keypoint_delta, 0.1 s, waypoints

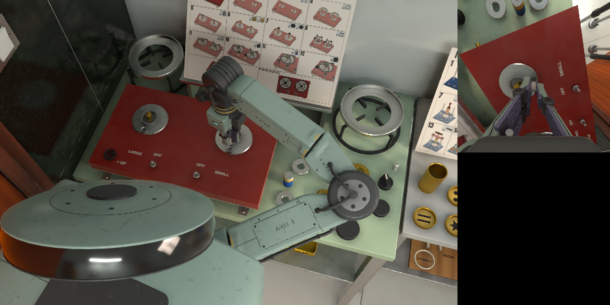R -50 1024 628, 0 100 0, -59 0 -81, 9. Base. Camera 1918, -4 87 49, 100 5 0

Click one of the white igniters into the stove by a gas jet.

R499516500495501492505501508 B500499500
